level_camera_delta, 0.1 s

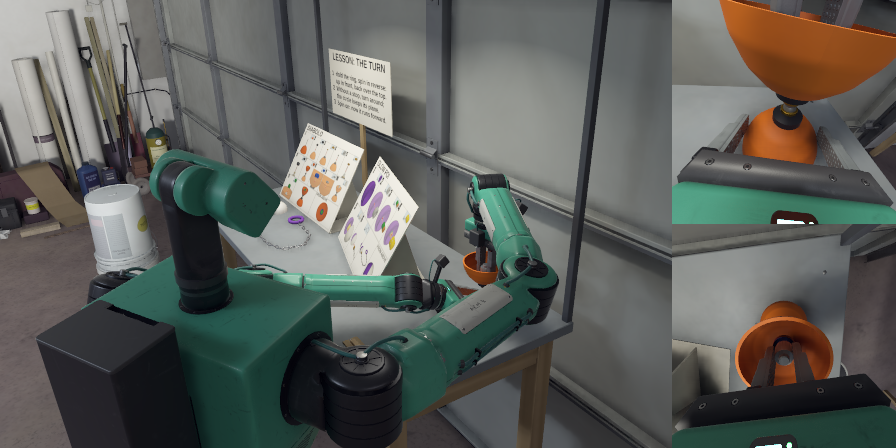R 319 737 1275, 0 100 -1, 53 0 -85, 24. L 313 835 1273, 92 34 21, 22 1 -98, 97. Base. Camera 871, -3 42 91, 100 7 0

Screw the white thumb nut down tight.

R500500499500502500476 L500500500500501500495 B500500500
